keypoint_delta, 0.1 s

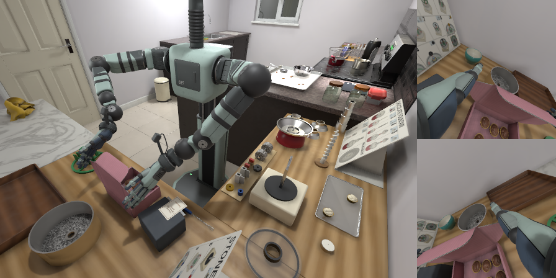R -388 471 534, 50 36 -79, -85 36 -38, 24, tips 47 87 62, 22 119 83, 4 129 85, -15 122 82. L -244 472 432, -90 35 24, 12 -34 93, 25, tips 47 -87 63, 23 -121 81, 3 -128 86, -15 -122 82. Base. Camera 651, 1 58 81, 100 -2 0

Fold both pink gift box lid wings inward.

R510501493496501498503498502t500500500i500502497m501500500r499500500 L493499504501501499501498507t500500500i500499499m500500500r500500500 B500500500
